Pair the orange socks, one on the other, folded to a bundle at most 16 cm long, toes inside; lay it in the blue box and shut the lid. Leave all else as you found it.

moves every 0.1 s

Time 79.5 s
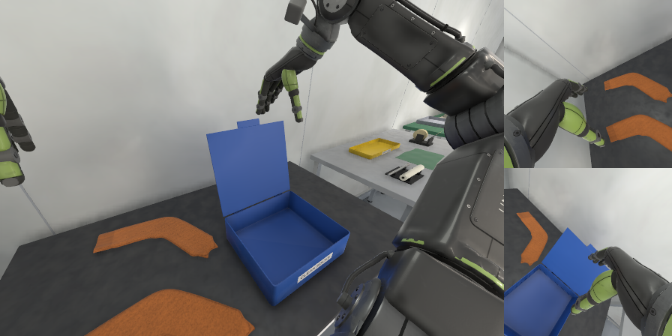C528 R515526365500600500430500572096t515488623i521606624m504606625r487607622l472604602e584519312 L430525300500600500570500428096t515512623i521394624m504394625r487393622l472396602e410503220 E456528

R499499499 L500499499
E509503
E532512
E565524
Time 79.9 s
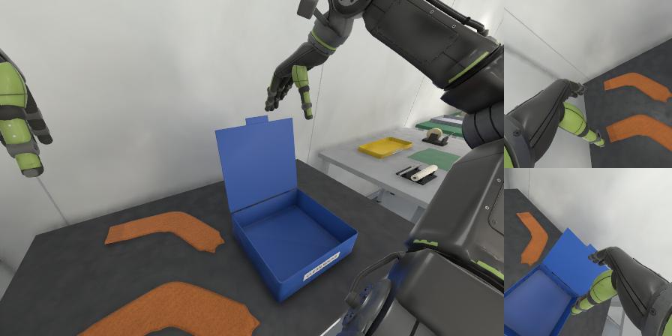C530 R525525363500600500436500576096t515488623i521606624m504606625r487607622l472604602e590518306 L435525305500600500564500424096t515512623i521394624m504394625r487393622l472396602e410502226 E460530

E598537
E624546
E636550
E634549
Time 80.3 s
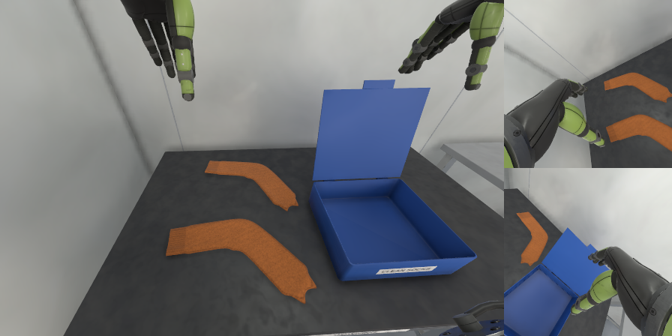C541 R589521333500600500482500598096t515488623i521606624m504606625r487607622l472604602e617514252 L482520327500600500518500402096t515512623i521394624m504394625r487393622l472396602e421498271 E490541

E617543
E588533
R499499499 E552520
hold
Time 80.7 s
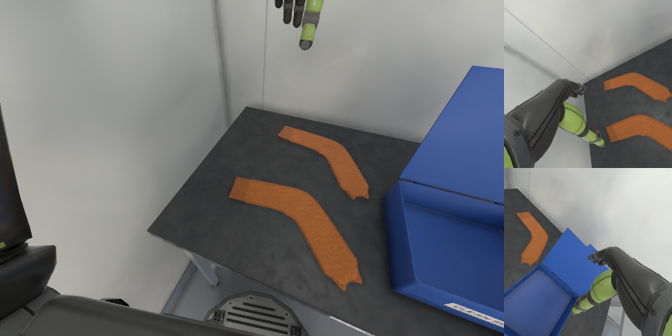C548 R620518295500600500518500598096t515488623i521606624m504606625r487607622l472604602e618511209 L519517328500600500482500402096t515512623i521394624m504394625r487393622l472396602e441495297 E511548

hold
hold
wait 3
R499498500 L498499500
R499493500e500495500 L498494500e500495500
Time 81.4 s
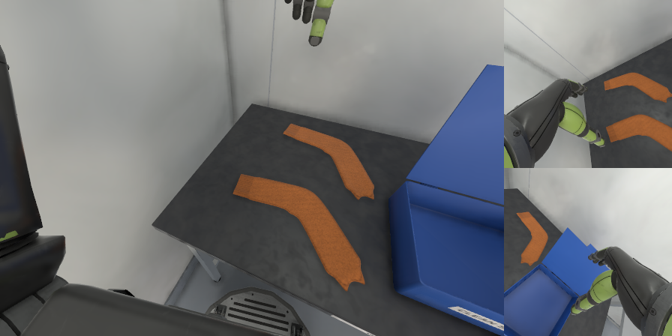C549 R621518293500600500520500598096t515488623i521606624m504606625r487607622l472604602e617511207 L520517327500600500480500402096t515512623i521394624m504394625r487393622l472396602e442495298 E511549

R498485500e500487500 L498486500e500486500
R498478499e500480500 L499478500e501479500
R499473499e499476500 L499474500e502477499
R499472500e498476501 L499473499e503477499
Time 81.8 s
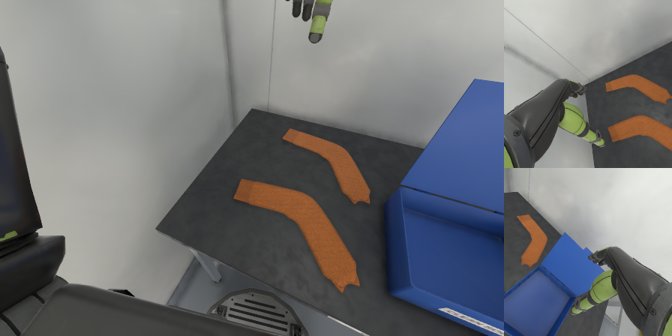C549 R621517293500600500520500598096t515488623i521606624m504606625r487607622l472604602e617510207 L520516328500600500480500402096t515512623i521394624m504394625r487393622l472396602e443495298 E511549

R498477500e500479501 L499477499e501479499
R498480500e501481500 L499479499e501480500
R499482500e502483499 L499482500e500481501
R499487500e503487498 L499488500e499484502
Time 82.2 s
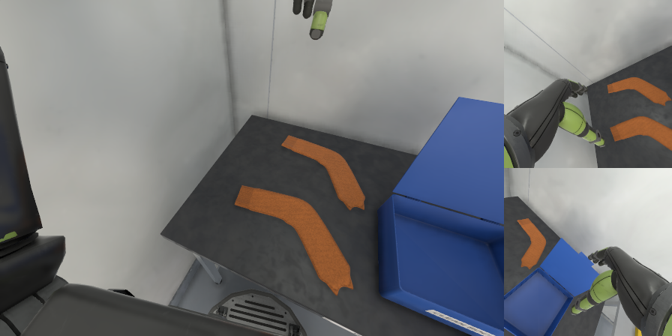C549 R621517293500600500520500598096t515488623i521606624m504606625r487607622l472604602e617510207 L520516327500600500480500402096t515512623i521394624m504394625r487393622l472396602e443495298 E511549

R499495499
hold
hold
hold
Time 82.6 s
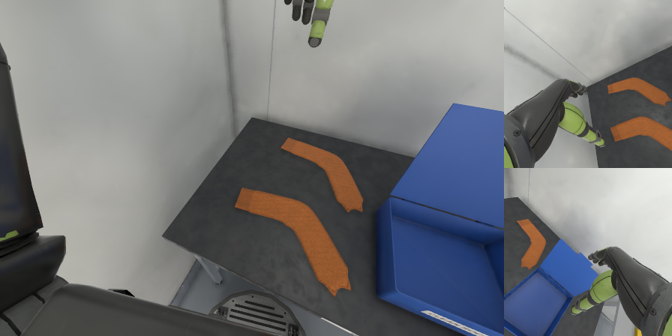C549 R621518293500600500520500598096t515488623i521606624m504606625r487607622l472604602e617511207 L520518328500600500480499402096t515512623i521394624m504394625r487393622l472396602e442495298 E511549

hold
B500498499
L498499499 B499490495
B498479488
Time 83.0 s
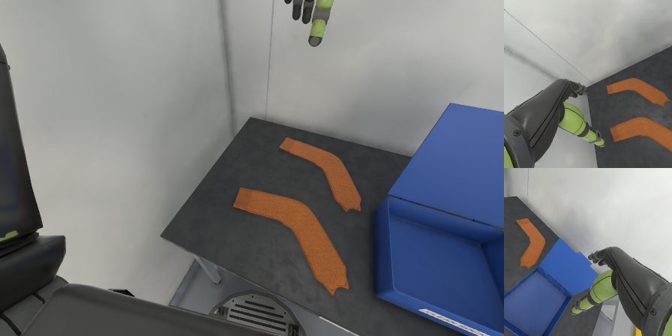C549 R622518293500600500520500598096t515488623i521606624m504606625r487607622l472604602e618511207 L520518327500600499480499402096t515512623i521394624m504394625r487393622l472396602e443495298 E512549

B497468481
B496459476
B495453473
B495449471
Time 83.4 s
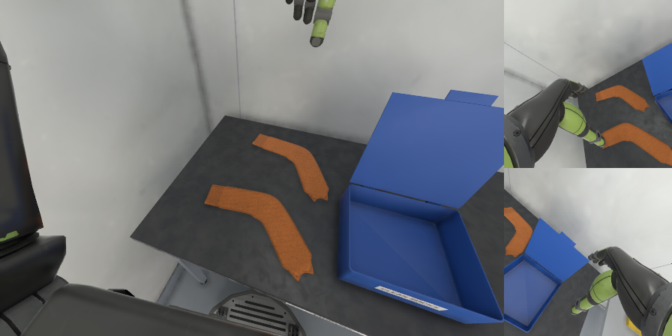C549 R622518293500600500520500598096t515488623i521606624m504606625r487607622l472604602e615511209 L521518327500600500480499402096t515512623i521394624m504394625r487393622l472396602e439495298 E511549

B495449471
B495452472
B495457475
B496464479
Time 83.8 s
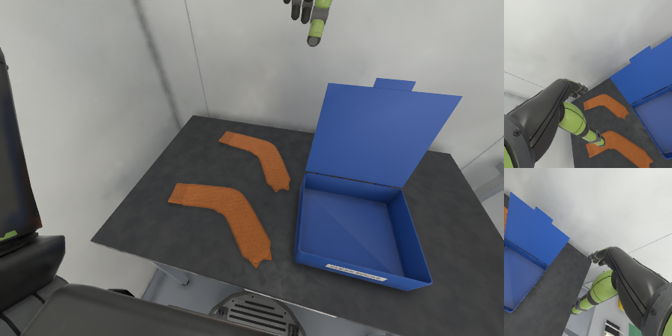C549 R621518293499600500520500598096t515488623i521606624m504606625r487607622l472604602e614511208 L520518328500600500480500402096t515512623i521394624m504394625r487393622l472396602e438495299 E511549

B497473485
B498485491
hold
hold
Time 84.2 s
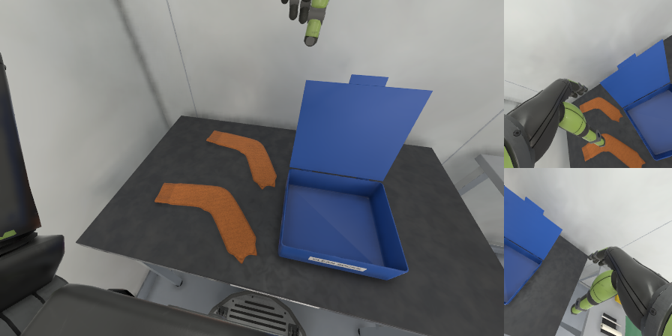C549 R620518294500600500520500598096t515488623i521606624m504606625r487607622l472604602e616510207 L519517328500600500480500402096t515512623i521394624m504394625r487393622l472396602e440495299 E511549

hold
hold
hold
hold
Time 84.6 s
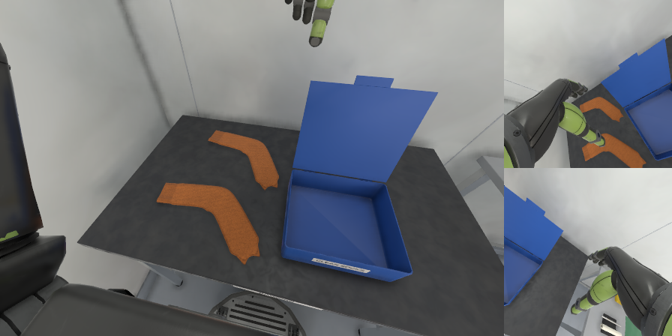C549 R622518293500600500520500598096t515488623i521606624m504606625r487607622l472604602e617511207 L521518327500600500480499402096t515512623i521394624m504394625r487393622l472396602e443495298 E512549

hold
hold
hold
hold
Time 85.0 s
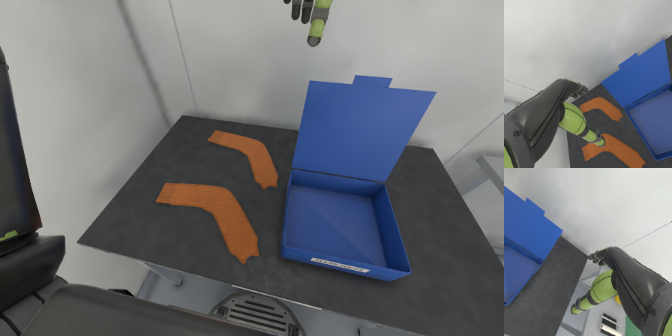C549 R621518293500600500520500598096t515488623i521606624m504606625r487607622l472604602e617511207 L520517328500600500480500402096t515512623i521394624m504394625r487393622l472396602e442495298 E511549

hold
R501500498500501501500
R502502496500502501500
R503504494500503502500
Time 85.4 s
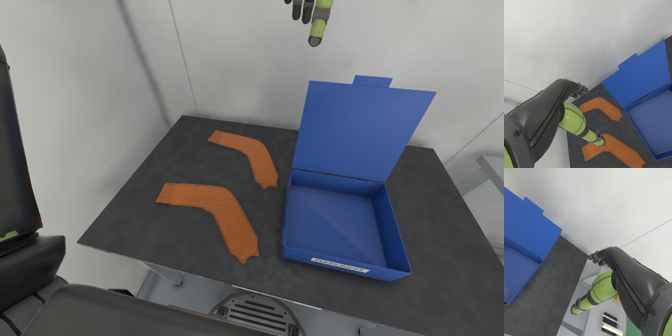C549 R622519292499600500522500598096t515488623i521606624m504606625r487607622l472604602e617512206 L520518327500600500480500402096t515512623i521394624m504394625r487393622l472396602e442495298 E511549

R504506493500504504500
R506509491500505505500e504510492
R507511489500506506500e504512490
R507514489500507507500e506516490
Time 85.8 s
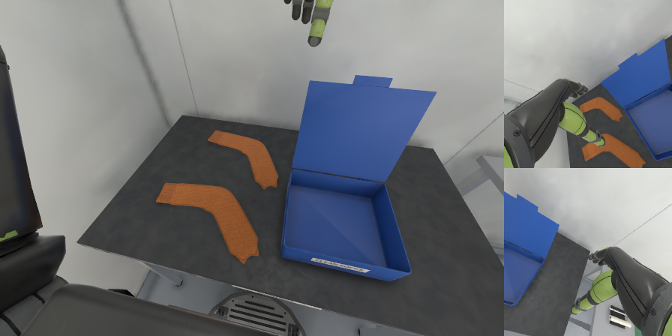C549 R625524289490599501530502595096t515488623i521606624m504606625r487607622l472604602e619516203 L520517327500600500480500402096t515512623i521394624m504394625r487393622l472396602e442495298 E511549

R506517489500508508500e507519491
R505520490500508508500e508522491
R503522491499507509500e508524493
R501524494498507510500e509525496
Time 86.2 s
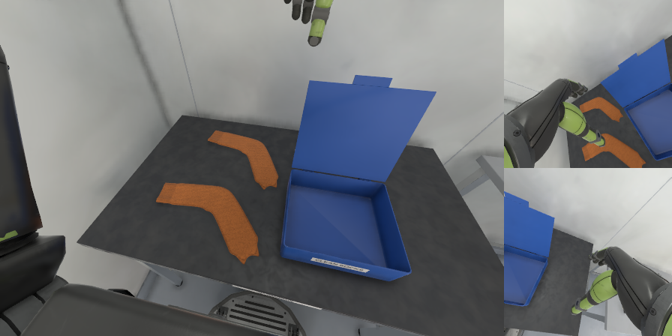C549 R627533285477597502540507591096t515488623i521606624m504606625r487607622l472604602e623525199 L520517328500600500480500402096t515512623i521394624m504394625r487393622l472396602e442495298 E511549

R497526497498507511500e509527498
R493527500498506511500
R489528503498505511500e509530505
R484527507497504511500e509529509
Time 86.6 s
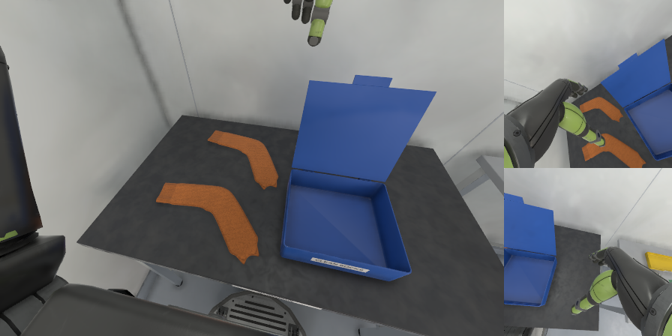C549 R623545286461592502545517587096t515488623i521606624m504606625r487607622l472604602e626538200 L520517328500600500480500402096t515512623i521394624m504394625r487393622l472396602e442495298 E511549

R479525511497503510500e509527514
R475522514496502508500e508524517
R470519516496501507500e508522523
R466517517496500506500e507521527
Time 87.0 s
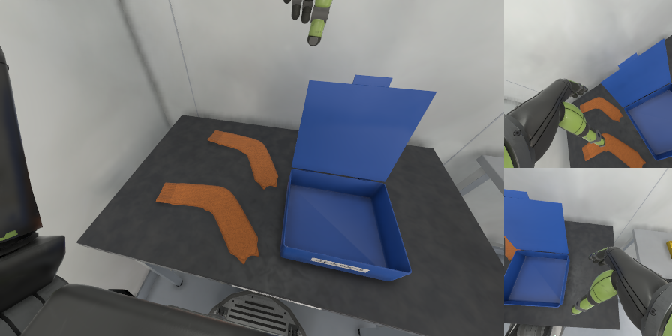C549 R612555292450586498545528585096t515488623i521606624m504606625r487607622l472604602e630548207 L520517328500600500480500402096t515512623i521394624m504394625r487393622l472396602e442495298 E511549

R463513517496499504500e505516529 Le502499500
R460510517496498502500e504510532 L499499499
R457506516496498499500e502503534 Le501499501
R457505514496498497500e501497533 Le501501500
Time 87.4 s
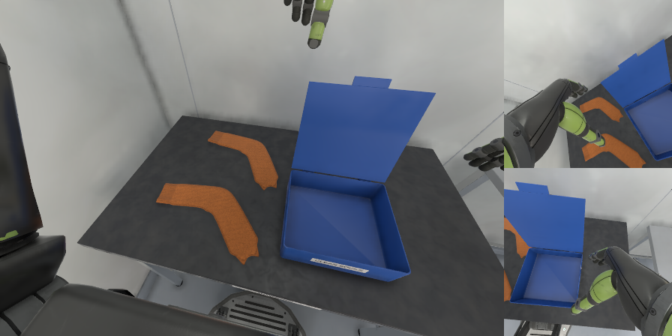C549 R595560299449585492543534584096t515488623i521606624m504606625r487607622l472604602e632554221 L520518327500600500480500402096t515512623i521394624m504394625r487393622l472396602e442495298 E511549

R460501511497498495500e498493531
R461499509498498493500e497489530
R464499506499499492500e495484529
R467499504500500491500e494482526
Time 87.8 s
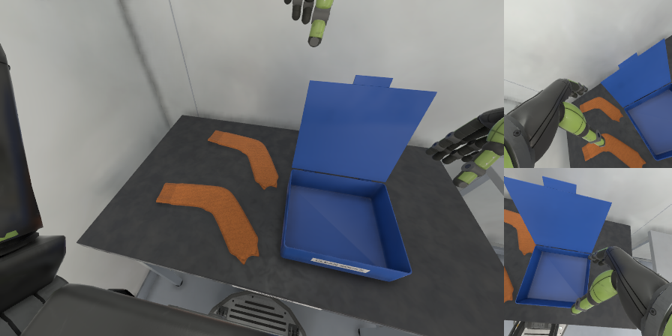C549 R580560302458590488545532584096t515488623i521606624m504606625r487607622l472604602e631549235 L520518327500600500480499402096t515512623i521394624m504394625r487393622l472396602e442495298 E511549

R470498502500500490500e493479524
R474497501501501489500e492478522
R478497500502502488500e491475518
R482497498502502488500e491474514
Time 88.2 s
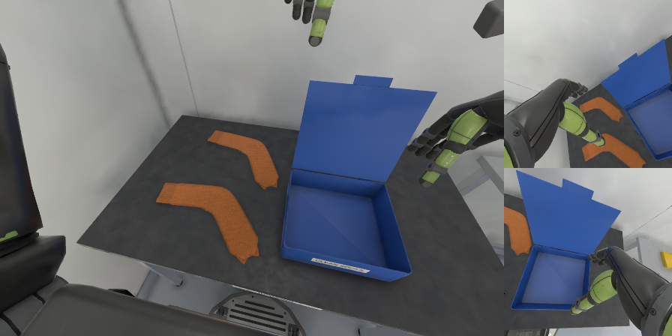C549 R570560303474596490551522583096t515488623i521606624m504606625r487607622l472604602e627539245 L520517327500600500480499402096t515512623i521394624m504394625r487393622l472396602e443495298 E511549

R486497497503502489500e490476511
R489497497503503490500e490478509
R491498498503503490500e490478507
R493497498503503491500e491479505
